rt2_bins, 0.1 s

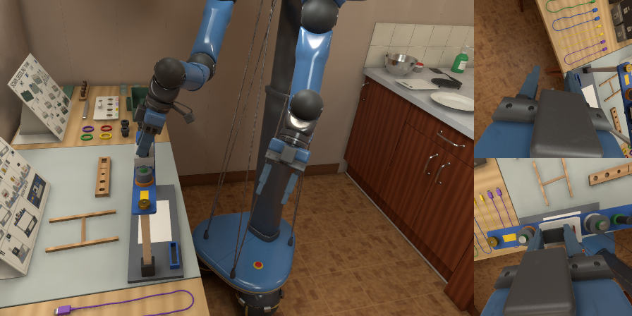R 649 94 308, 28 -20 -94, -56 -83 0, 41. L 541 466 313, 56 14 -81, 47 -87 18, 51. Base. Camera 1109 849 813, -64 -57 -52, -70 71 8

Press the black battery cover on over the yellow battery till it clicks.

0 128 128 128 128 128 128 102 128 128 128 128 128 128 115 128 128 128
